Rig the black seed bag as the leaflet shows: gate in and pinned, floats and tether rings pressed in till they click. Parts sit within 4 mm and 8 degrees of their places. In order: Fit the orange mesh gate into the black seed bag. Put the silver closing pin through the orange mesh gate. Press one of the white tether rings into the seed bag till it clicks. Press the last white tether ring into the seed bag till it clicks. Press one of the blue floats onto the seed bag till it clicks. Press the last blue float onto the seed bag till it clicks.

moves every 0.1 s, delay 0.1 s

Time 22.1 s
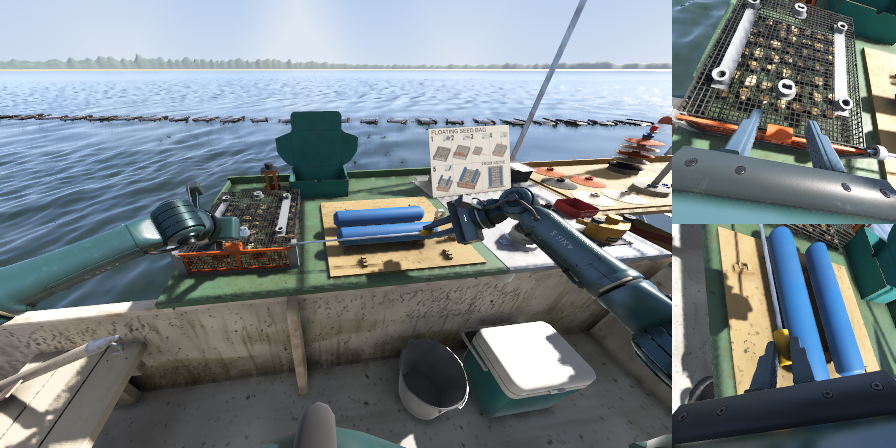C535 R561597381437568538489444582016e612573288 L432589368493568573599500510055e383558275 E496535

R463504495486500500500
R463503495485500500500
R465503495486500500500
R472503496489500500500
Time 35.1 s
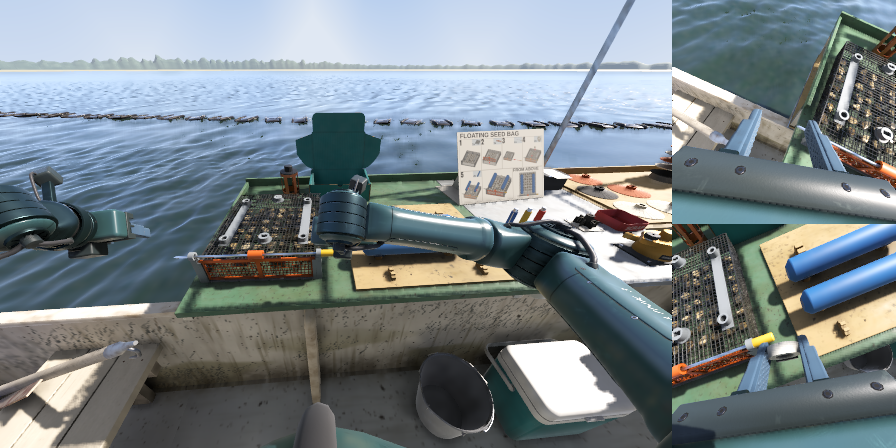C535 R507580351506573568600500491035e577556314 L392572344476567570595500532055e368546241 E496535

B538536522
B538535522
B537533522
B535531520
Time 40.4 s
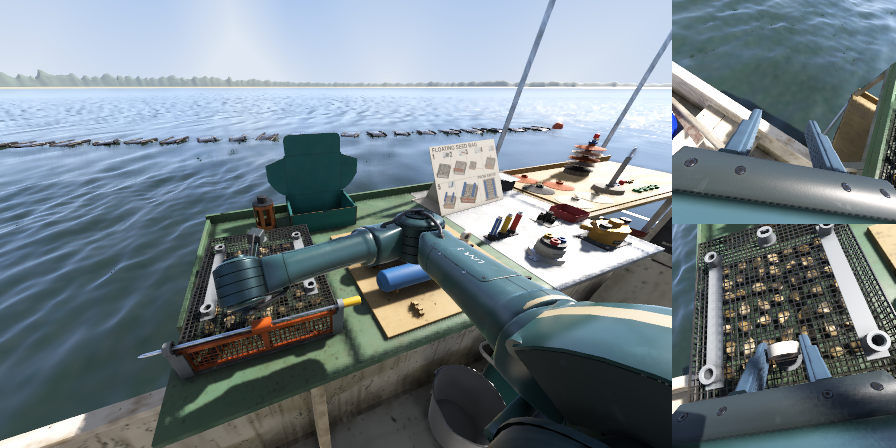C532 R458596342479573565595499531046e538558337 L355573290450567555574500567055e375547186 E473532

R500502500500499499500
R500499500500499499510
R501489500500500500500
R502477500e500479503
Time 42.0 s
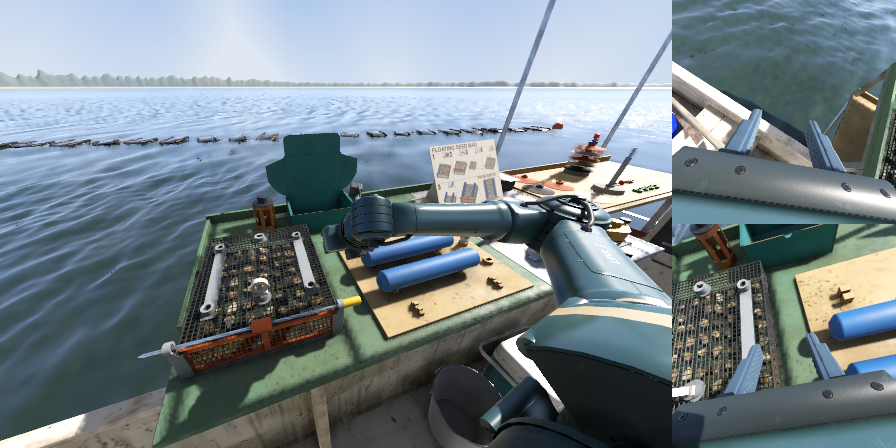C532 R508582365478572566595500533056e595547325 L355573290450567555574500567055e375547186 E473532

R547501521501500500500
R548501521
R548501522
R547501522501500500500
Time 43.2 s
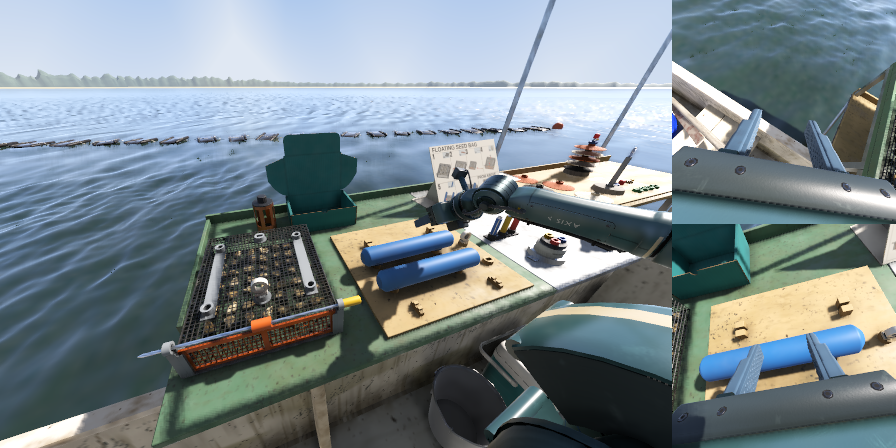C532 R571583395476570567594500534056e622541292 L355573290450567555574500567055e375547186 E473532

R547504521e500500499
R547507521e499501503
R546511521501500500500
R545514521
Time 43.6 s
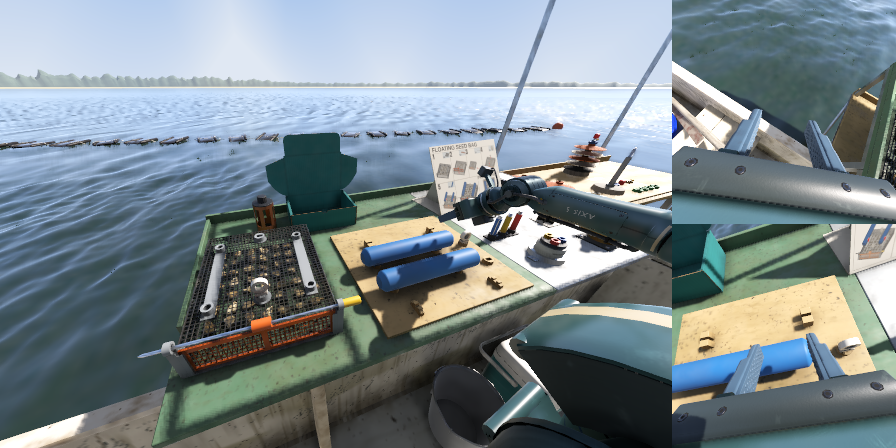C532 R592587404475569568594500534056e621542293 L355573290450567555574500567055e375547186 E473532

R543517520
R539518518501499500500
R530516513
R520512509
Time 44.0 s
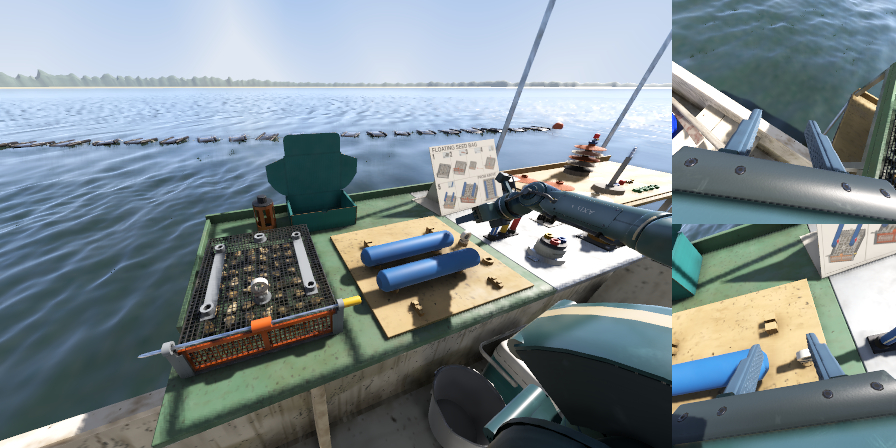C532 R609594412474568568594500535056e618544300 L355573290450567555574500567055e375547185 E473532

R511506505
R506503502
R503502501
hold
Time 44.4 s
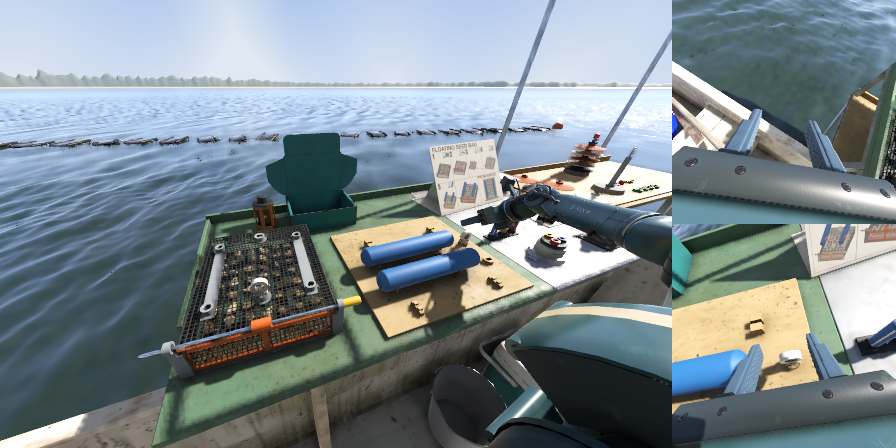C532 R612596413475568569594500535056e617544302 L355573290450567555574500567055e375547186 E473532

hold
hold
R500510501
R499520503
R499526504
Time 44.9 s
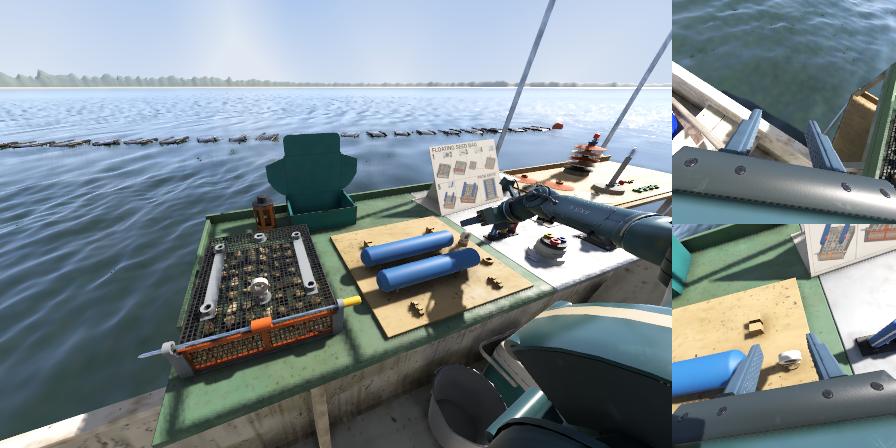C532 R612599414475568568594500535056e616545304 L355573290450567555574500567055e375547186 E473532

R499527503
R499523502500501500500
R500517501
R500511500
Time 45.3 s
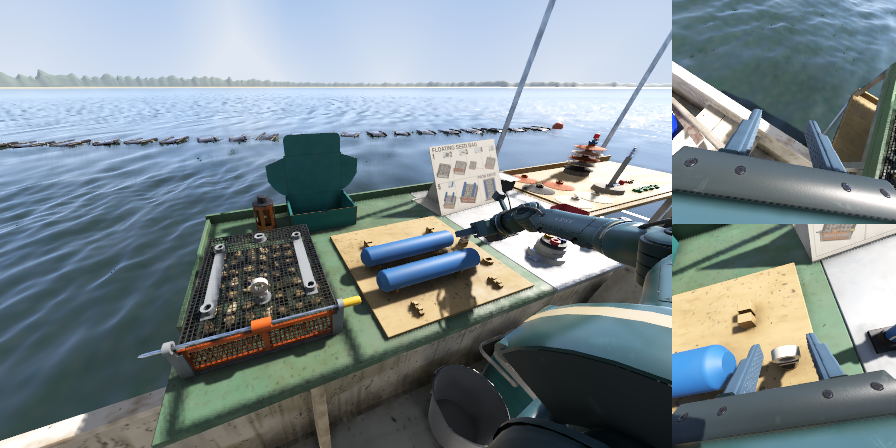C532 R611609415475568569594500534056e613547307 L355573290450567555574500567055e375547186 E473532

R500506499
hold
hold
R500500500500500500460
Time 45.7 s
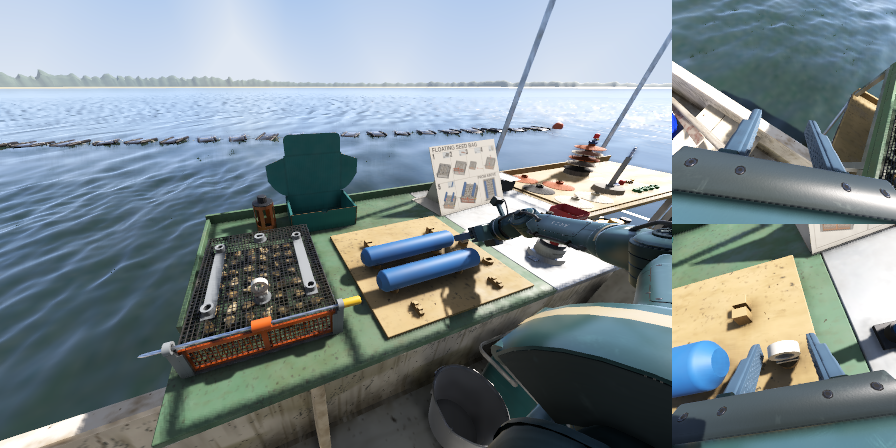C532 R612612415475568569594500534056e613548308 L355573290450567555574500567055e375547186 E473532

R500500500500500500460
R500500500500500500460
R500500500500500500460
R500500500500500500464
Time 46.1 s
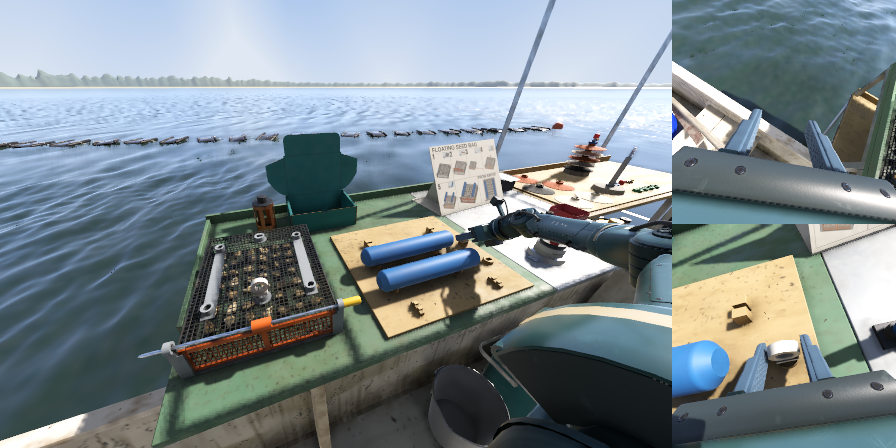C532 R612612415475568569594500534036e613548308 L355573290450567555574500567055e375547186 E473532

hold
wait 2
R500488500
R500474500
R499459500
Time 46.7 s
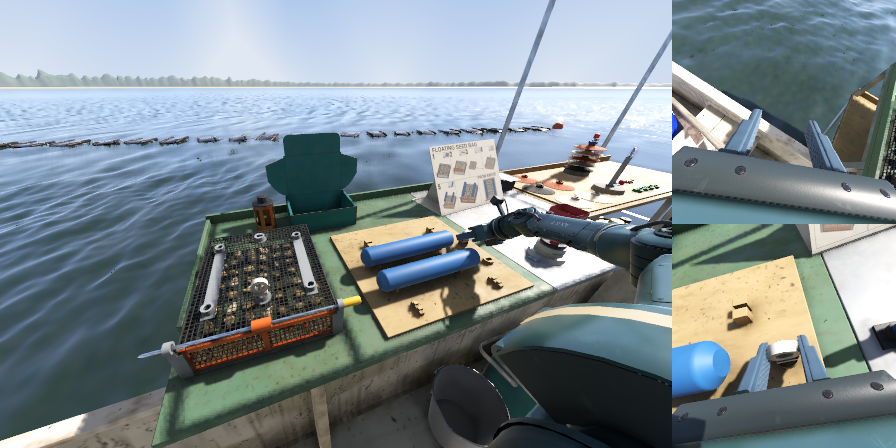C532 R611608415475568569594500534035e614547306 L355573290450567555574500567055e375547185 E473532

R495452500
R482455498
R467464497
R455479497
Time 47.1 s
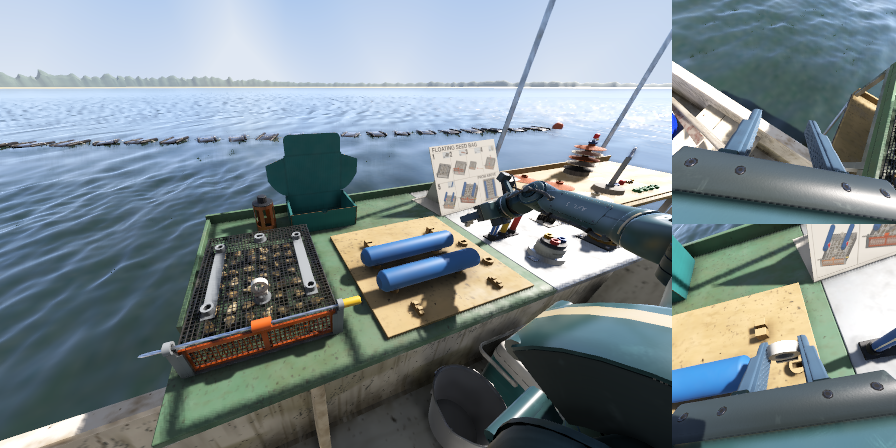C532 R606589414475568569594500534035e617543301 L355573290450567555574500567055e375547186 E473532

R449493496
R446500496
R446501496
R446501495499500500500
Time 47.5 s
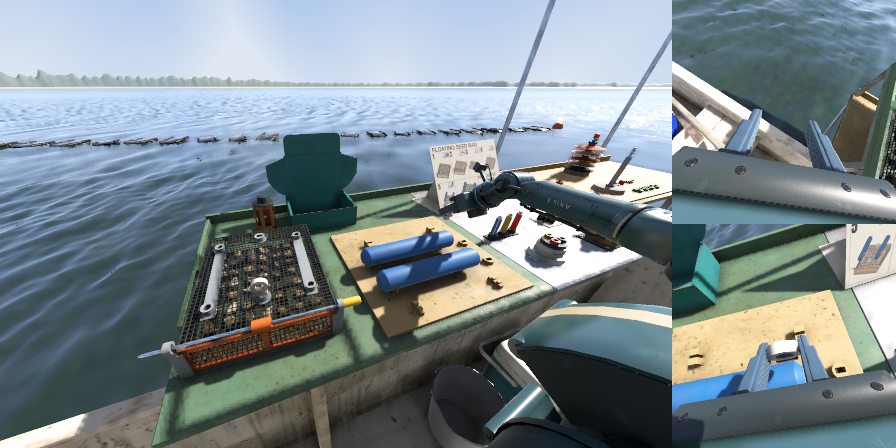C532 R583586412475568569594500534035e617544303 L355573290450567555574500567055e375547186 E473532

R446501495
R446501496e490501517
R447502496e486499519 Le499498500
R446501496e485500521
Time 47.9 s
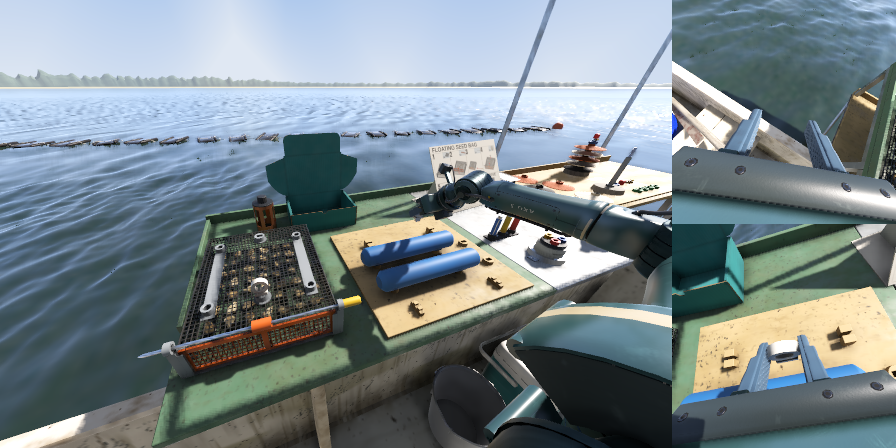C532 R559587410476568569594500534035e611545310 L355573290450567555574500567055e375547186 E473532

R446500495500501500500e481502522
R446501495e478501524
R447501496
R447501496
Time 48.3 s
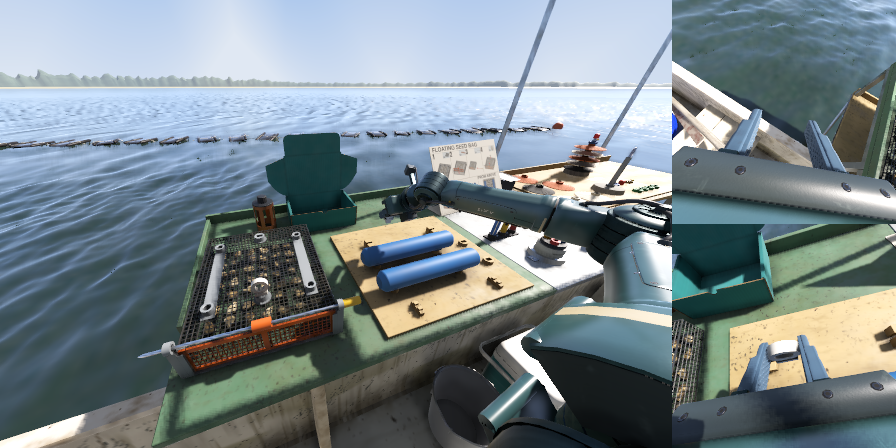C532 R535586408476568569594499533035e602545320 L355573290450567555574500567055e375547186 E473532

R446501495
R446500496
R447500496500501501500
R447501496e461498521
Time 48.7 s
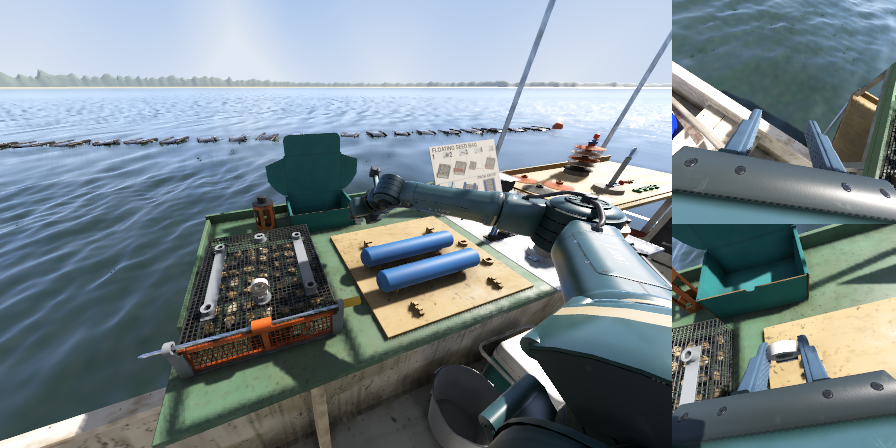C532 R514587406476568569594499533035e591546328 L355573290450567555574500567055e375547186 E473532

R446501495e458498519
R446500496500500500500
R447501496
R447501496
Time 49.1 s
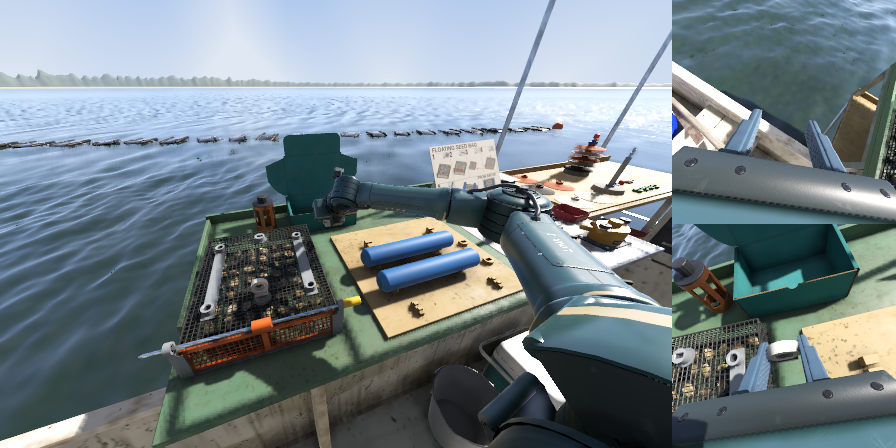C532 R488587404477568569595500532035e567547337 L355573290450567555574500567055e375547186 E473532

R446501495500500500500
R446501495
R447500496
R448500496500501500500e447497496
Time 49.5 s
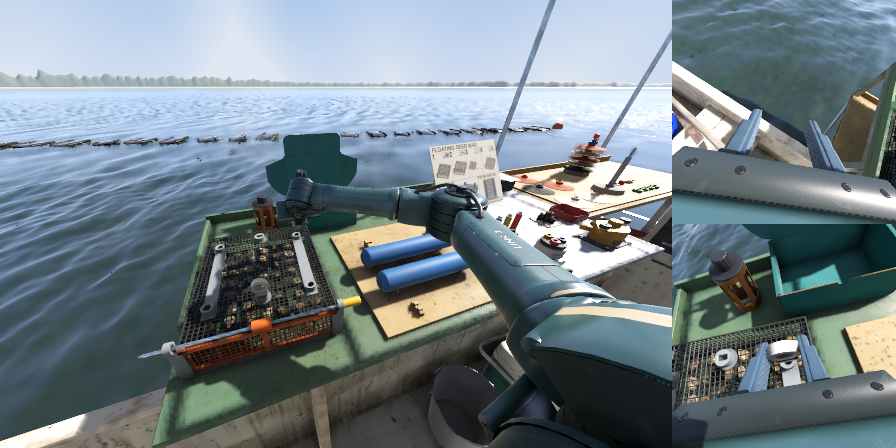C532 R464587401477568569595500532035e545548338 L355573290450567555574500567055e375547186 E473532

R449500496
R458500496
R470500497
R482500499
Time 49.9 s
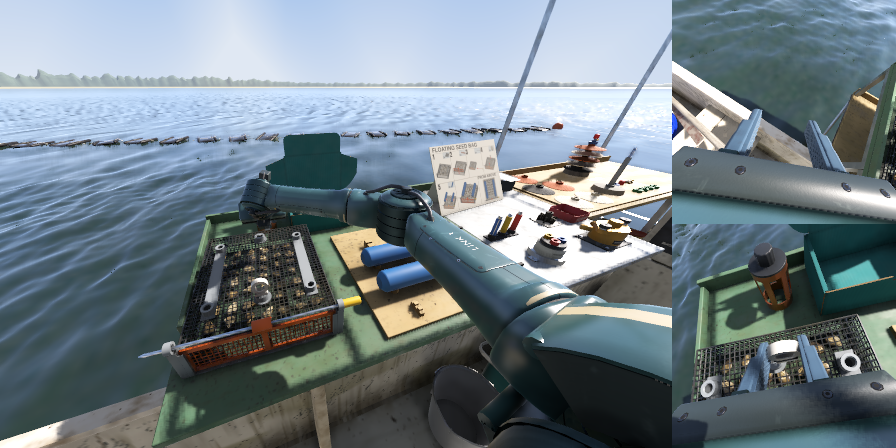C532 R445587400478569569595500531035e528547335 L355573290450567555574500567055e376547186 E473532

R490500499
R495500500
hold
hold
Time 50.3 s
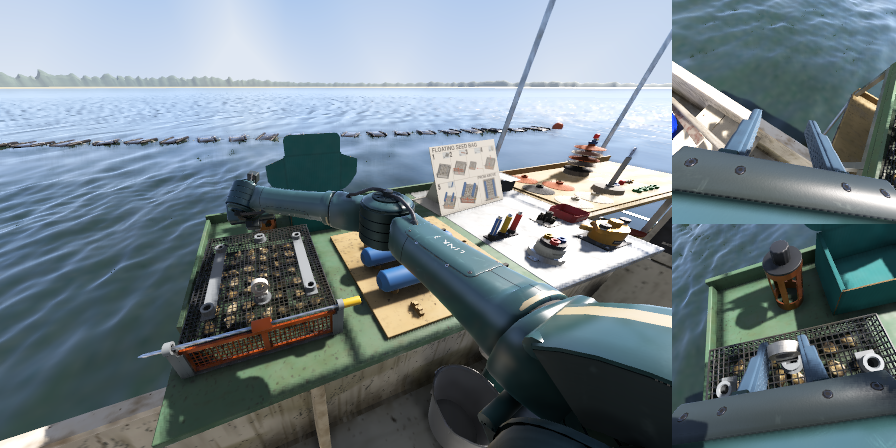C532 R439587399477568569595500531035e522547333 L355573290450567555574500567055e375547186 E473532

R501500500
R501502500
R501509500
R501515500501500499500
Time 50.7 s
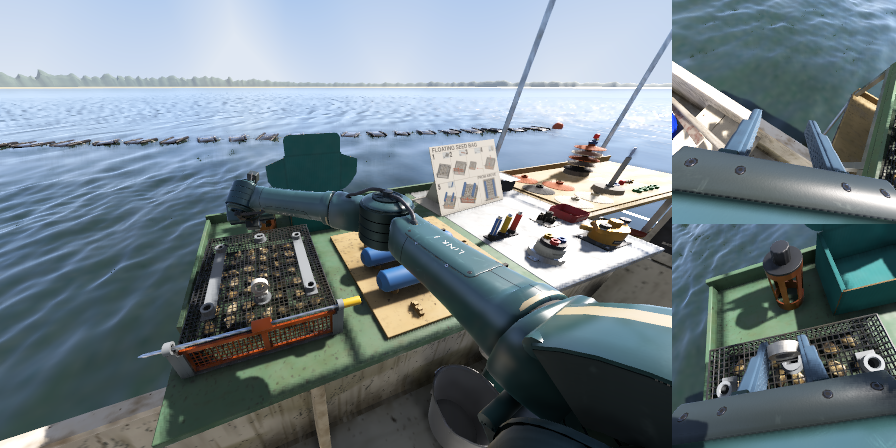C532 R439588399477568569595500531035e522547333 L355573290450567555574500567055e375547186 E473532

R501517500
R501515500
R500512500
R500510500
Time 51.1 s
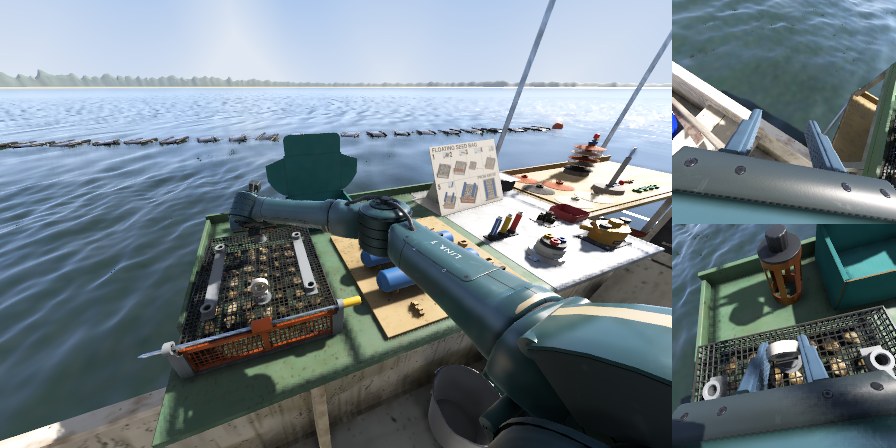C532 R440594399478568570595499531035e522551333 L355573290450567555574500567055e375547186 E473532

R500510500
R501516500
R501522500
R501528500
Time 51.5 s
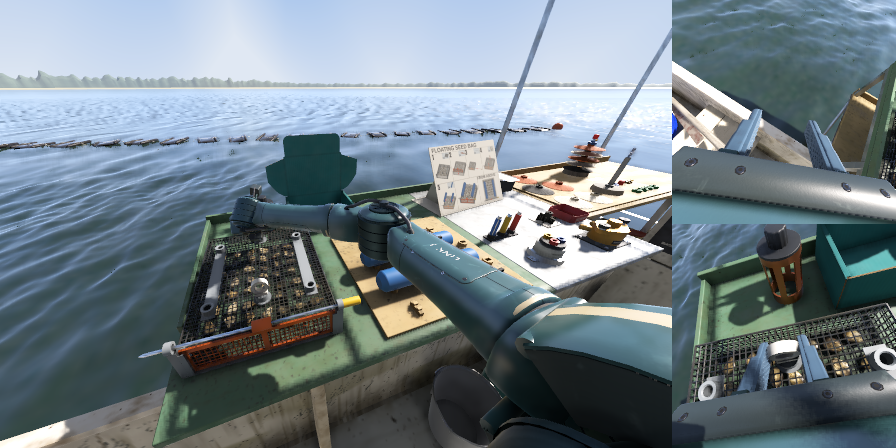C532 R439596400477566571595499531035e521552333 L355573290450567555574500567055e375547186 E473532

R501529500
R501527500
R501520500
R501511500
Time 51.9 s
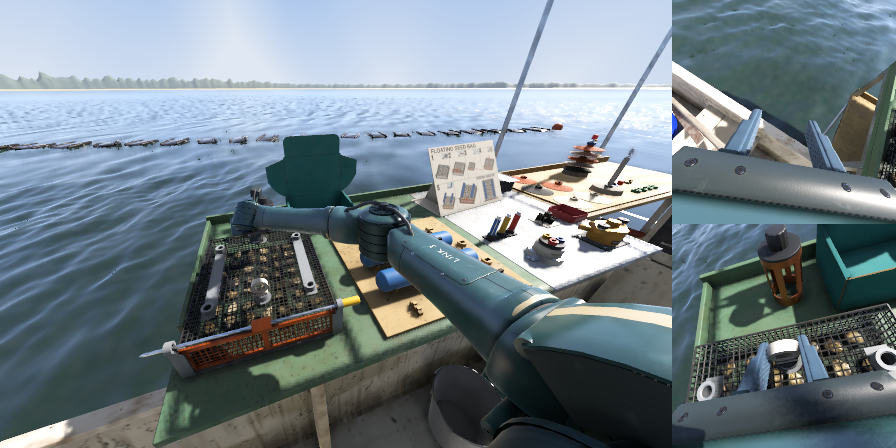C532 R439596400476565573595500531035e521553334 L355573290450567555574500567055e375547187 E473532

R501504500
R501497500
R500496500
R500495500
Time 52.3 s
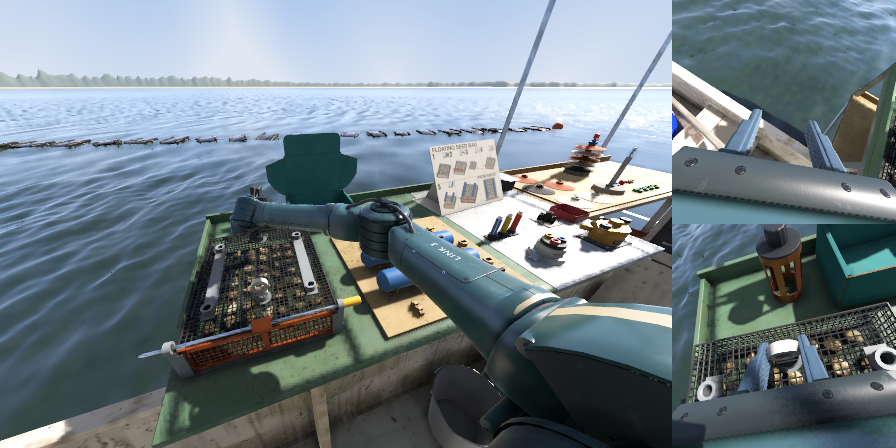C532 R440596399478568570595499531035e522551333 L355573290450567555574500567055e375547185 E473532

hold
hold
hold
R500501500
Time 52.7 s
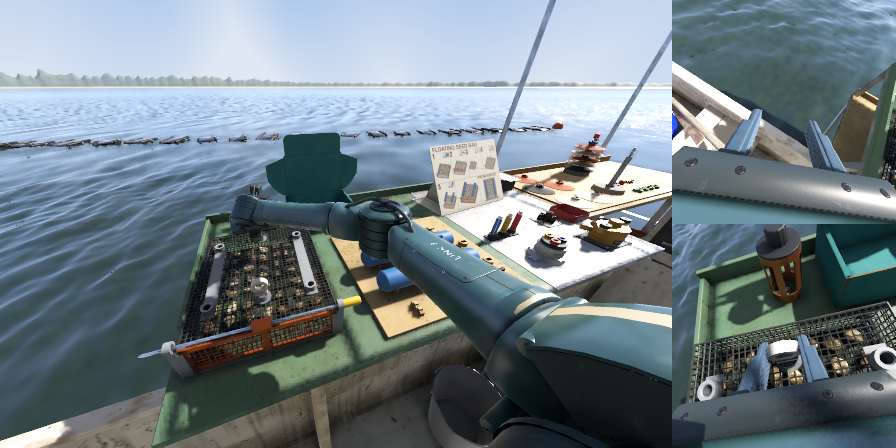C532 R440595399478568570595499531035e522551333 L355573290450567555574500567055e375547185 E473532

R501504500500500500511
hold
hold
hold
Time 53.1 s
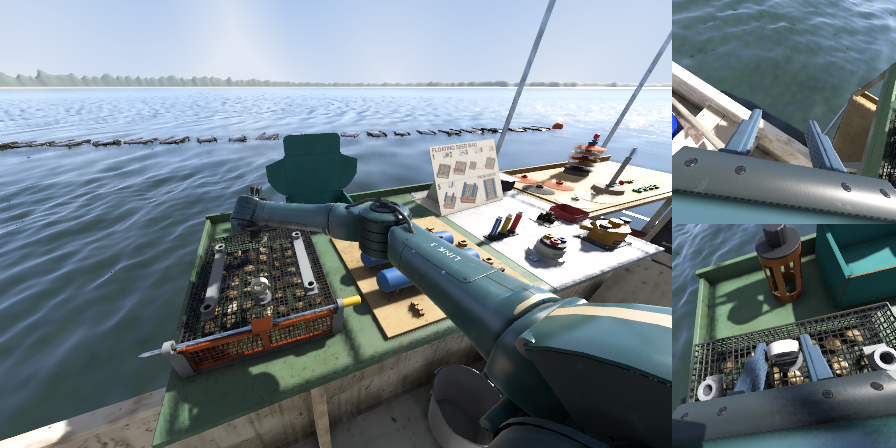C532 R440596399477568570595499531046e522552333 L355573290450567555574500567055e375547186 E473532

R500500500500501499510
R500489500
R501476499500500500523
R508467498500502500500
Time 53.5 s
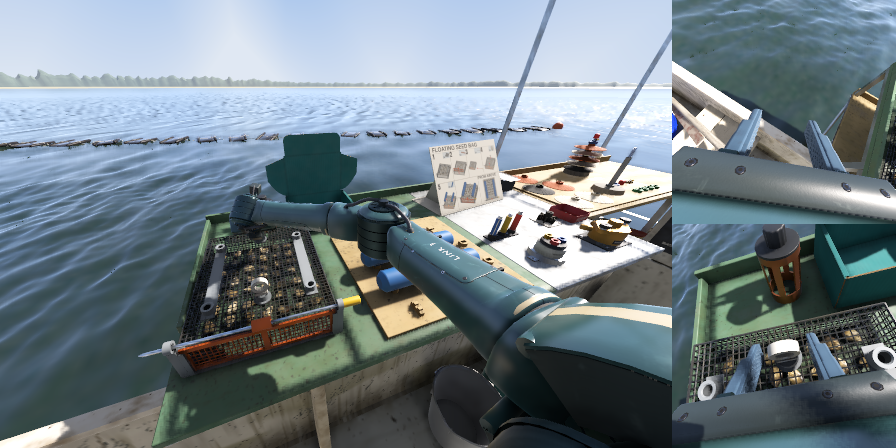C532 R440594399479568570595499530056e521551333 L355573290450567555574500567055e375547186 E473532

R519466497499506500500
R534479494498511501500
R549495491498516501500
R556504490498518501500
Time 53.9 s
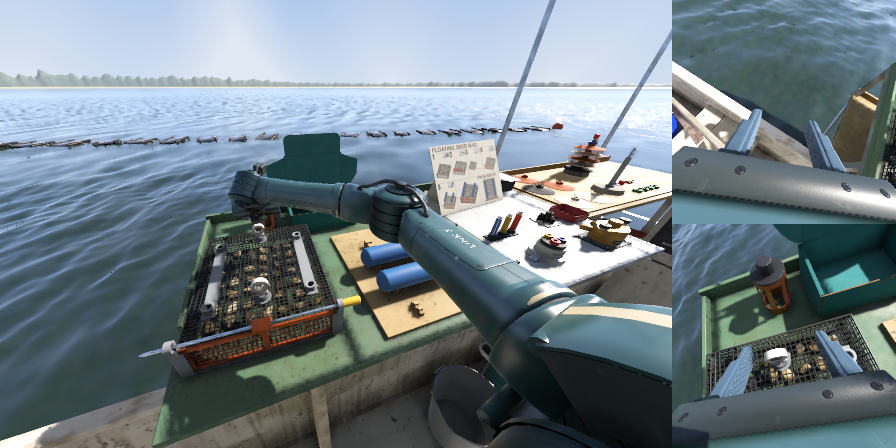C532 R448581398484568571598500522078e529544336 L355573290450567555574500567055e376547186 E473532

R556505490498519501500
R556505489497519501500e534497504
R556505489497519500500
R557505489498519500500
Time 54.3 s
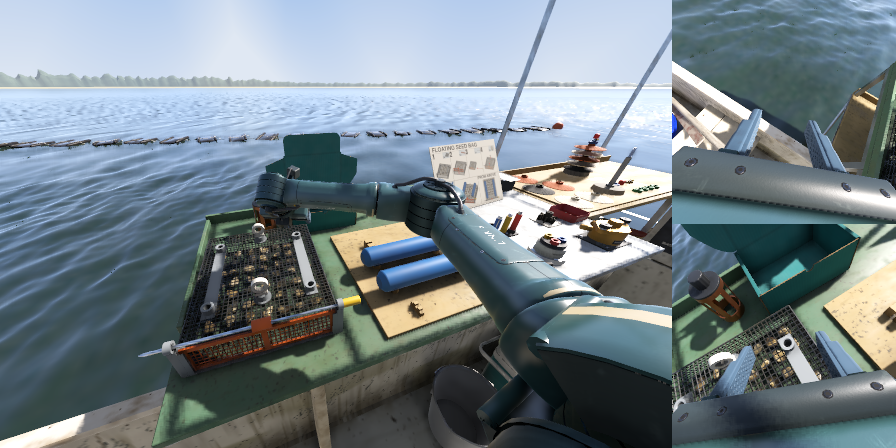C532 R476583393505571570600503490078e549544339 L355573290450567555574500567055e375547186 E473532

R557505488498519501500
R557504488497519501500
R556504488497519501500
R556504488497519501500
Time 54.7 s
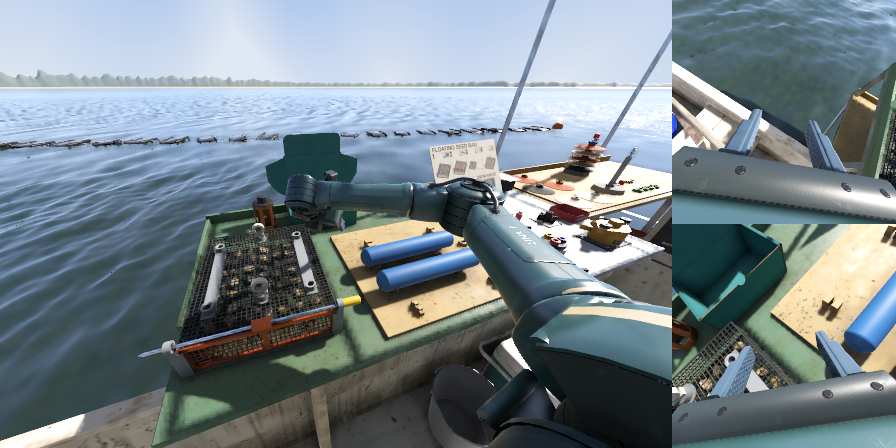C532 R501584388523573564593504463078e564545338 L355573290450567555574500567055e375547186 E473532

R556504488497518501500
R556504487497518501500
R555503487498519500500
R555503487498519500500
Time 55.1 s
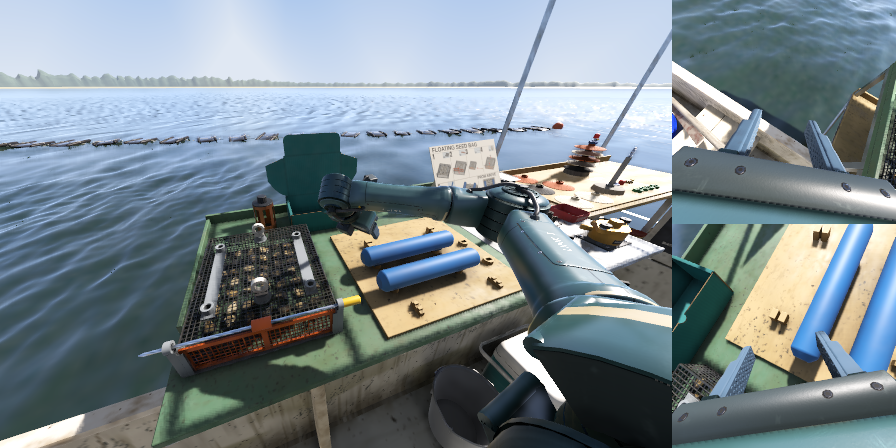C532 R523585383536576555581504442078e576546335 L355573290450567555574500567055e375547186 E473532

R555503487497519501500
R554503487497519501500
R554502487498518501500
R553502487498518501500e528495481
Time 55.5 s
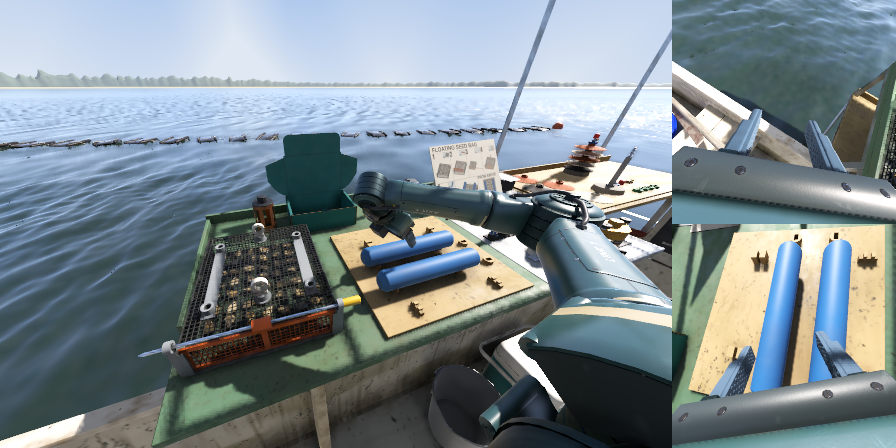C532 R547587378548578540561502421078e590546328 L355573290450567555574500567055e375547186 E473532

R550502488498517501500
R539502490498513500500
R527502493498510500500
R516501496499506500500
